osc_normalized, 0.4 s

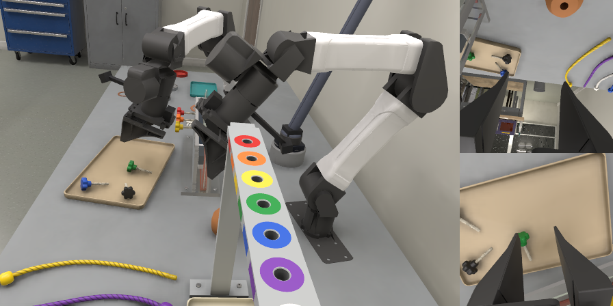R 446 -9 92, 22 -17 -96, -42 -90 6, 42. L 294 253 151, 55 -14 -83, 27 96 2, 65. Camera 471 832 510, -29 -83 -48, -96 28 11

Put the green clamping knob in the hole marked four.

[0.004, -0.484, 0.247, 0.153, -0.105, -0.307, -0.13, 0.376, -0.332, 0.114, -0.029, 0.248, -0.048, -0.51]
